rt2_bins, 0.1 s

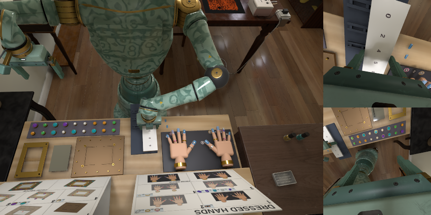R 358 -295 1142, -1 1 -100, 1 -100 -1, 110. L 432 74 812, 0 0 -100, -4 100 0, 70. Base. Camera 784 75 1682, -47 7 -88, 5 100 5

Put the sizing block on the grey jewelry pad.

0 128 128 128 128 128 128 0 128 128 127 128 128 128 112 128 128 128
